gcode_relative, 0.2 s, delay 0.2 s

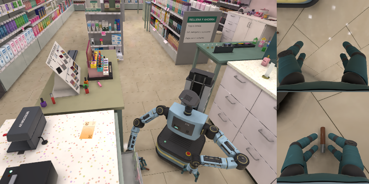R 377 -214 30, -19 68 -71, 96 27 0, 26, tips 18 -21 131, 19 21 132, -19 21 131, -19 -21 131. L 350 201 286, 0 0 -100, 0 100 0, 100, tips 18 58 131, 19 -58 131, -19 -58 131, -19 58 131. Base. Camera 1182 211 1610, -68 -44 -58, -56 83 3

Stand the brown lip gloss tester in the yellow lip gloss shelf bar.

T1 G91 G1 X0.0 Y0.0 Z0.0 A0.0 B0.0 C0.0 S9.2
T1 M100 (thumb) 0.0 3.1 0.0
T1 M100 (index) 0.0 -3.6 0.0
T1 M100 (middle) 0.0 -3.0 0.0
T1 M100 (ring) 0.0 3.0 0.0
T2 G91 G1 X0.0 Y0.0 Z0.0 A0.0 B0.0 C0.0 S99.8
